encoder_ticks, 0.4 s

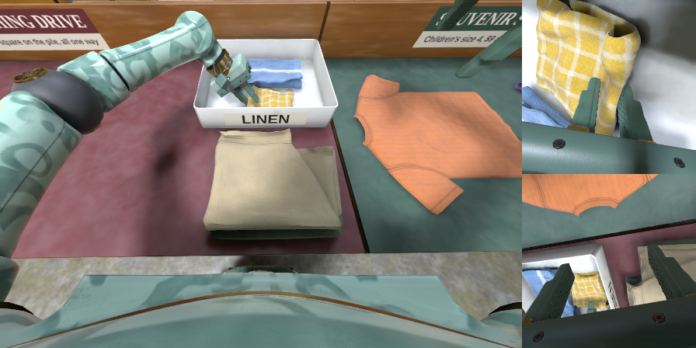R joints 132 58 -81 112 157 -136 17, 476 -281 275, 19 0 -98, -98 -1 -19, 80. L joints 95 17 -84 56 131 -78 54, 662 30 26, 0 -57 -82, 1 82 -57, 21. Torso joints 192. Base. Head 0 62. Camera 199 0 405, 47 0 -88, 0 -100 0
3546,2713,1124,3320,3835,499,2244,80,3133,2240,1090,2683,3542,1155,2659,21,192,0,0,2048,2048,2754

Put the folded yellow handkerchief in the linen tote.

3546,2713,1124,3320,3835,499,2244,81,3160,2230,1062,2684,3528,1124,2705,21,192,0,0,2048,2048,2754
